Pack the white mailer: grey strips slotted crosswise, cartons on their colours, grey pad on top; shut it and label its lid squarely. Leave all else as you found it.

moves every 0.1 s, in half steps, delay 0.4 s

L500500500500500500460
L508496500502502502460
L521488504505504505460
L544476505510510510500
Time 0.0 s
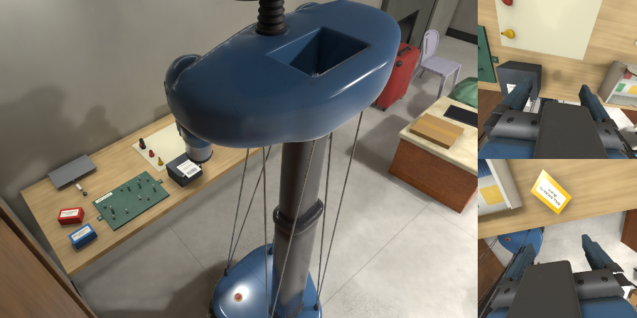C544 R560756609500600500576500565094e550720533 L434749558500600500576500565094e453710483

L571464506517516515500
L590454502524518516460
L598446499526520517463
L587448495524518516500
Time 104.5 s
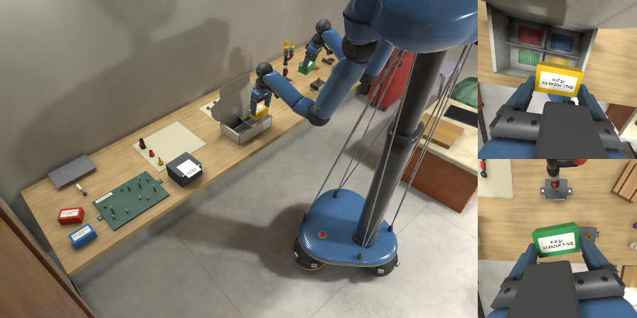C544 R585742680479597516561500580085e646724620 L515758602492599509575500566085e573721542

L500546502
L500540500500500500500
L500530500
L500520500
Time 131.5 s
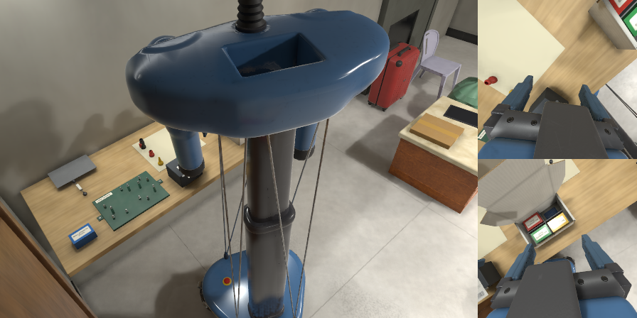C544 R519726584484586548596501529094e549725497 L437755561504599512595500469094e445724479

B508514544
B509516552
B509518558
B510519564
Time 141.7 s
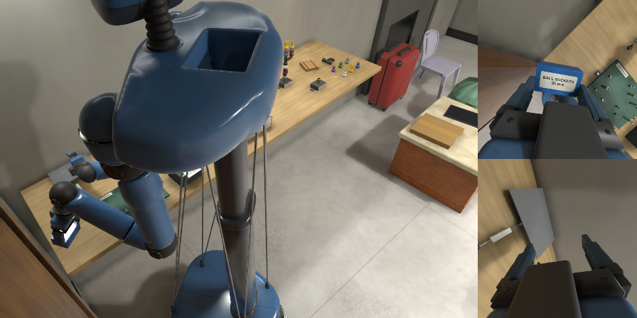C544 R308759523441542568472409532094e420720498 L341742421466594508523500597085e429725397

R485534515
R485524517
R486514519
R485506517
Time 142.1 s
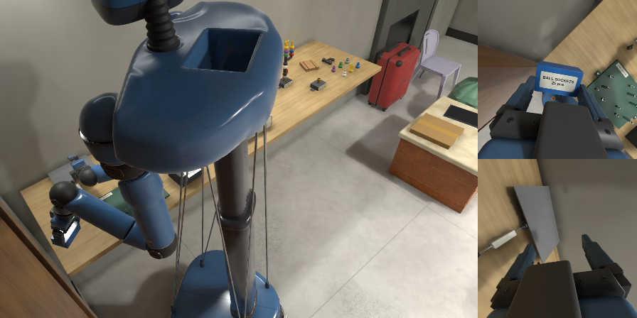C544 R305768526441542568472409532094e414718498 L341742421466594508523500597085e429725397

R487502515
R490500510
R495498507
R498498502
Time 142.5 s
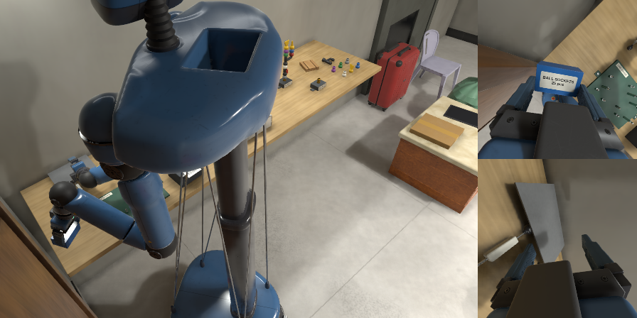C544 R301773530441542568472409532094e409716499 L341742421466594508523500597085e429725397

hold
R500500500
R500500500500500500460
R500500500500500500460
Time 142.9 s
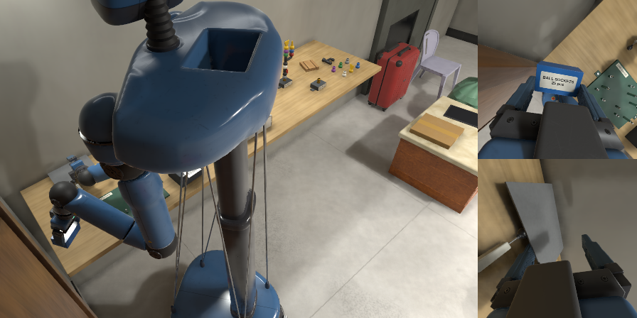C544 R300773532440542568472409532094e407715499 L341742421467594508523500597085e429725397

R500500500500500500460
R500498500500500500460
R502498500500500500460
R502500500500500500460
R500500500500500500460
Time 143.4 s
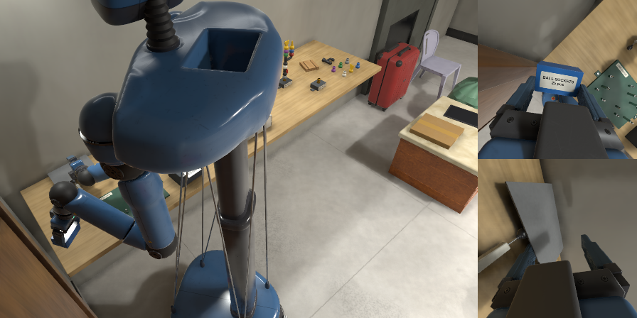C544 R299773532440542568472409532077e407715499 L341742421466594508523500597085e429725397

R500500500500500500460
hold
hold
hold
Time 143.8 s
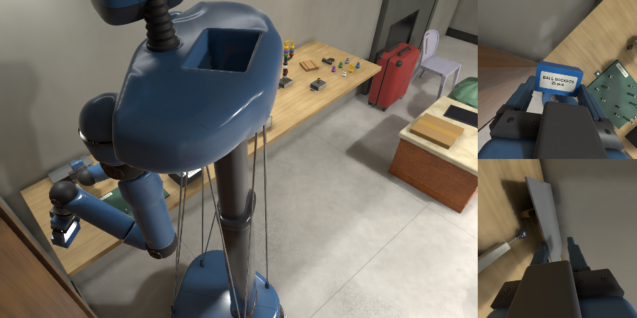C544 R299773532440542568472409532025e407715499 L341742421466594508523500597085e429725397

hold
R502490500
R505480497
R509468492
R510454488500500502500
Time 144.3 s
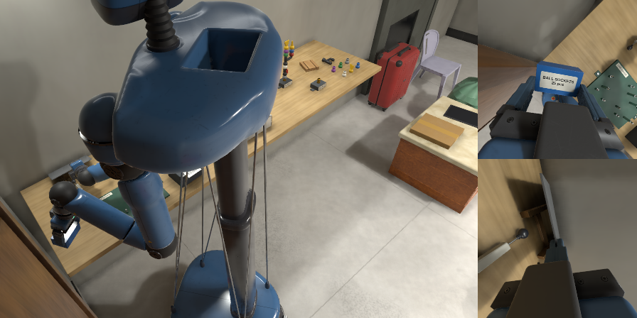C544 R299773532441542568472409532002e407715499 L341742421466594508523500597085e429725397

R511440485
R513428485
R514414489502502502500
R516398491504504501500
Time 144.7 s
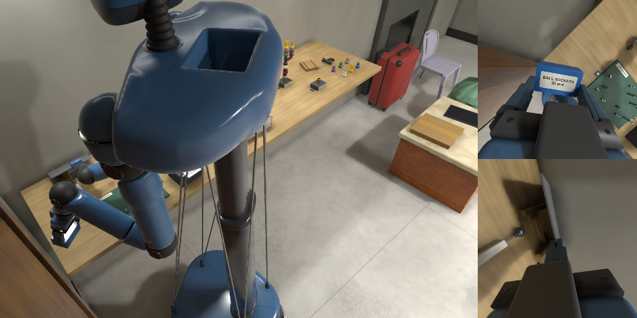C544 R301768530440543568472409532002e412717499 L341742421467594508523500597085e429725397

R520386490504504501500
R527380492
R537378492502502502500
R547382490
